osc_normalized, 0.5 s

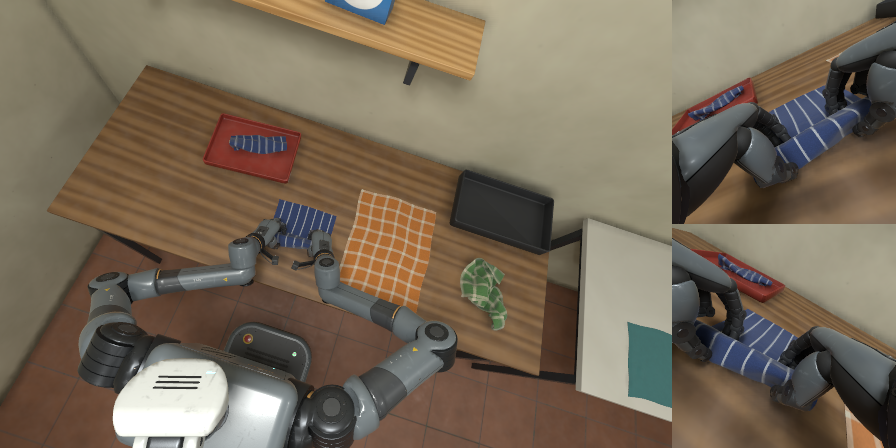R 518 -48 20, 6 26 -97, 99 14 9, 24, tips 17 25 123, 25 66 125, 6 64 124, -13 41 63. L 505 63 22, 9 -25 -96, -99 -7 -8, 34, tips 17 -23 123, 26 -71 124, 6 -76 124, -13 -41 60. Base. Camera 201 -104 1146, 35 0 -94, 30 -95 11

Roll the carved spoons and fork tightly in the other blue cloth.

[-0.005, -0.004, 0.003, -0.011, 0.000, -0.027, 0.83, 0.000, 0.007, 0.000, 0.004, -0.009, -0.002, 0.000, -0.007, -0.002, -0.001, 0.007, -0.021, 0.015, 0.005, 0.007, -0.001, 0.007, -0.010, 0.70, 0.000, -0.017, -0.004, -0.001, 0.014, 0.000, 0.000, 0.020, 0.001, 0.000, -0.006, 0.002, 0.000, 0.000, 0.000]
